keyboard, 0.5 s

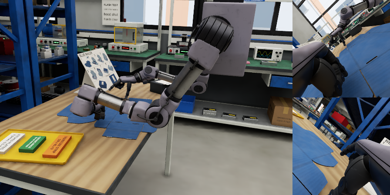R -156 443 1463, -49 87 -10, -85 -50 -16, 70, tips 16 -11 123, 26 105 124, 5 44 74, -11 40 67, -27 38 59. L -199 470 1125, 11 87 49, -18 50 -85, 0, tips 21 -44 80, 20 -45 124, 5 -44 75, -11 -40 66, -27 -38 60. Base. Camera 498, 1 30 95, 100 -4 0

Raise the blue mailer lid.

R> r24 thumb -1 -1 0 L> d1 r22 w1 index 0 -2 0
